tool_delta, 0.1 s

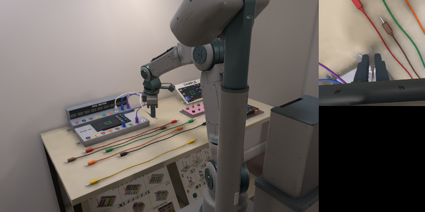R -52 497 1098, -2 97 25, 1 25 -97, 11. Base. Camera 570, -2 39 92, 100 5 0

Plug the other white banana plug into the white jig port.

R491498493503490516489
